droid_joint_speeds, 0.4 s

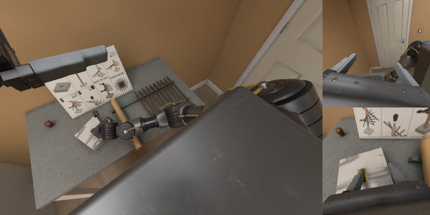R joints 33 6 -76 80 15 -58 -131, 568 55 42, 71 23 -67, 30 -95 -1, 67. L joints 97 24 -46 139 -50 -8 -73, 319 -64 654, 4 -98 -17, -91 4 -41, 110. Torso joints 912. Base. Head -37 58. Camera 105 -40 733, 42 -32 -85, -60 -80 0

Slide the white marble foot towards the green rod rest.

[0.04, -0.07, -0.15, -0.07, 0.33, -0.20, 0.04, 0.49, 0.00, 0.00, 0.00, -0.01, 0.00, 0.00, -0.01, 0.00, 0.000, 0.000, 0.000, 0.000, 0.00, 0.00]
